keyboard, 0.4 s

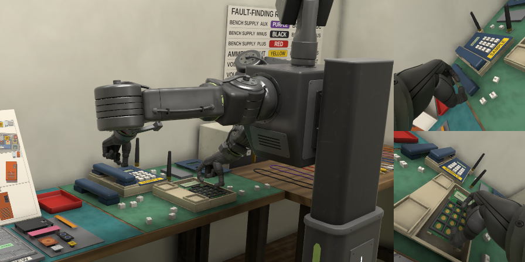R 58 483 1493, -13 98 -14, -68 1 73, 33, tips 12 8 91, 14 69 91, 6 38 54, -9 35 48, -18 35 43. L -195 410 1400, 0 100 1, 56 1 -83, 5, tips 15 -27 90, 15 -52 92, 5 -37 63, -9 -34 56, -18 -33 51. Base. Camera 526, 1 21 98, 100 -5 0

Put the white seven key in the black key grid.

R> r19 x1 index -1 0 0 middle 0 0 5 ring 0 -1 4 little 0 -1 3
